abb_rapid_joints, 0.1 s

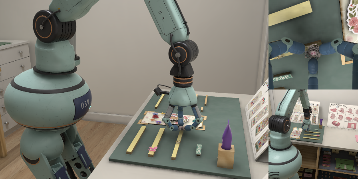R joints 12 43 103 3 28 -57, 478 -101 33, 0 0 -100, 73 69 0, 26, tips 0 -23 132, 17 9 132, -17 10 132. Torso joints 303. Base. Camera 588 -985 446, -28 91 -30, 96 28 -2
MoveAbsJ [11.5,42.9,103.1,2.5,28.1,-57.1], vmax, fine, tool0;
g_MoveTo 25.7;
Set_thumb [0.0,-23.3,131.8];
Set_index [17.3,9.4,131.9];
Set_middle [-17.1,9.6,132.5];
Set_torso [303.4];
Set_base [0.0,0.0,0.0];

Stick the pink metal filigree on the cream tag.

MoveAbsJ [7.5,42.2,102.2,1.6,29.7,-52.3], vmax, fine, tool0;
g_MoveTo 21.7;
Set_thumb [0.0,-21.9,131.7];
Set_index [15.3,8.7,130.8];
Set_middle [-14.0,7.9,130.6];
Set_base [-0.1,0.2,0.0];
